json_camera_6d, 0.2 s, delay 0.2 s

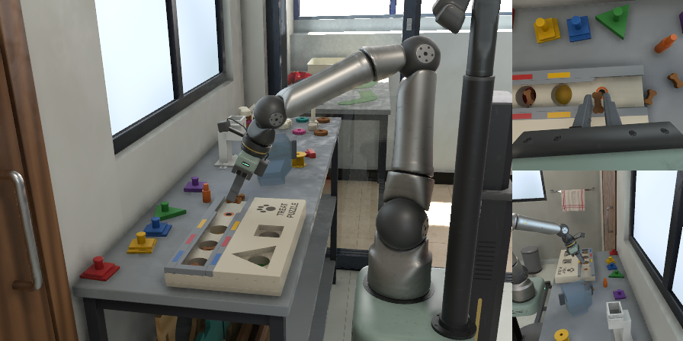R -55 57 1290, -40 84 38, 18 -33 93, 18. Camera 569, -3 -94 -33
{"arm": {"position": [-0.055, 0.057, 1.290], "rotation": [-0.901, -0.434, 0.017, 0.178, -0.333, 0.926], "gripper": 0.018}}

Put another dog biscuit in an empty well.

{"arm": {"position": [-0.085, 0.090, 1.230], "rotation": [-0.914, -0.389, -0.112, 0.025, -0.329, 0.944], "gripper": 0.015}}
